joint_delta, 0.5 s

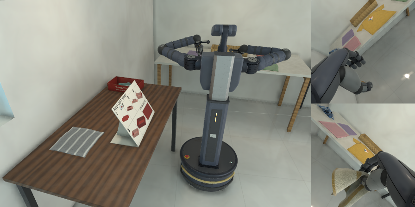R joints 104 59 -95 133 45 -68 75, 520 -164 1018, 34 6 -94, 93 16 34, 4, tips 12 41 122, 21 59 125, 5 61 125, -13 56 122, -28 59 109. L joints 98 55 -74 128 70 -83 60, 481 155 1055, 10 -2 -99, -97 23 -11, 52, tips 15 -13 124, 21 -80 125, 4 -80 126, -13 -81 122, -27 -83 110. Torso joints 620. Base. Camera -1603 166 1703, 85 18 -50, 20 -98 -1

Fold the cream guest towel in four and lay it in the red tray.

R499498500498499500501496t504507498i499495498m500497499r500499500l500500500 L499501499498499502498501t500500500i500500500m500500500r500500500l500500500 B508500506
